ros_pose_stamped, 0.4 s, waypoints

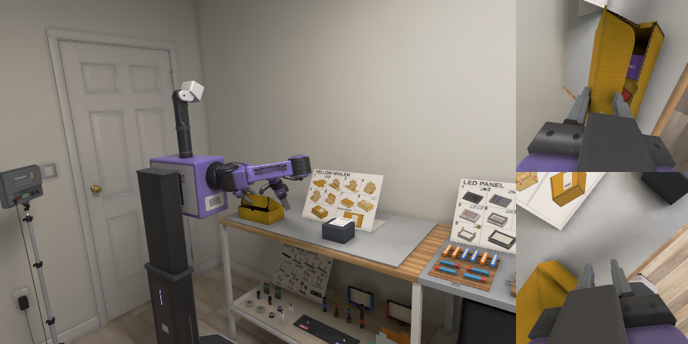R 489 -233 135, 33 -18 -93, -64 -76 -8, 33. L 502 17 147, 71 -18 -68, -68 3 -73, 44. Base. Camera -849 -1162 655, 75 63 -20, 63 -78 -6
right_pose: {position: {x: 0.4887, y: -0.2331, z: 0.1353}, orientation: {x: 0.918, y: -0.346, z: 0.191, w: 0.026}}
right_gripper: {position: 0.0330}
left_pose: {position: {x: 0.5022, y: 0.0168, z: 0.1466}, orientation: {x: -0.612, y: 0.681, z: -0.335, w: 0.224}}
left_gripper: {position: 0.0437}
base: {forward: 0.0000, left: 0.0000, turn_left: 0.000}

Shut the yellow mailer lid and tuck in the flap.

right_pose: {position: {x: 0.4942, y: -0.2784, z: 0.1392}, orientation: {x: 0.842, y: -0.535, z: -0.009, w: 0.069}}
right_gripper: {position: 0.0389}
left_pose: {position: {x: 0.4908, y: 0.0167, z: 0.1215}, orientation: {x: -0.587, y: 0.667, z: -0.380, w: 0.257}}
left_gripper: {position: 0.0430}
base: {forward: 0.0002, left: 0.0000, turn_left: 0.000}
